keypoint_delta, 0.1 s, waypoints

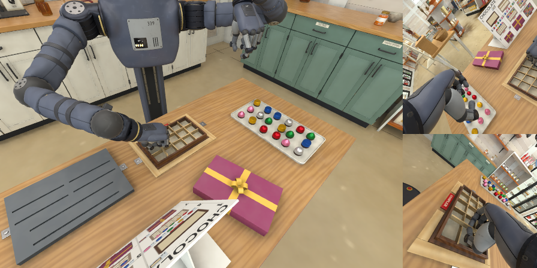R -123 511 428, 11 99 6, 80 -12 59, 0, tips 19 39 106, 19 53 108, 6 44 66, -10 42 59, -21 41 54. L 128 251 588, 0 100 0, -33 0 94, 22, tips 16 -21 106, 17 -73 108, 6 -44 74, -10 -40 66, -22 -39 60. Base. Camera 515, 3 72 69, 100 -4 0

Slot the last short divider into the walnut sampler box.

R500504498495501498502500504t501503499i500497499m500500500r501499501l501500500 L500500500499500504502500496t500500500i499500500m501500500r500500500l501500500 B500500500
